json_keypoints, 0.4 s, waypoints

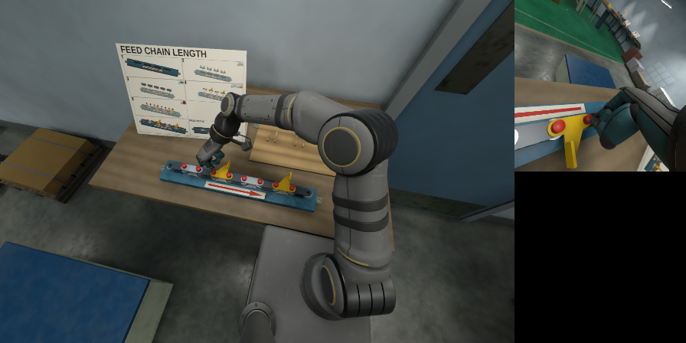R 303 388 933, 0 0 -100, -64 77 0, 0, tips 18 37 68, 15 39 104, 5 37 63. Base. Head 13 60. Camera 5 175 1491, 49 11 -87, 23 -97 0
{"arm": {"points": [302.9, 388.1, 1052.9, 309.2, 380.1, 932.9, 296.4, 395.5, 932.9], "thumb": [17.9, 37.0, 67.7], "index": [14.8, 38.8, 104.1], "middle": [5.2, 36.8, 62.5]}, "base": [0.0, 0.0, 0.000], "head": [0.228, 1.047]}

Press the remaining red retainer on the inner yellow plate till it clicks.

{"arm": {"points": [302.6, 387.8, 1043.4, 309.0, 380.0, 923.4, 296.1, 395.4, 923.4], "thumb": [18.2, 36.8, 68.4], "index": [14.3, 40.2, 104.9], "middle": [5.2, 36.8, 62.4]}, "base": [0.2, 0.1, 0.000]}
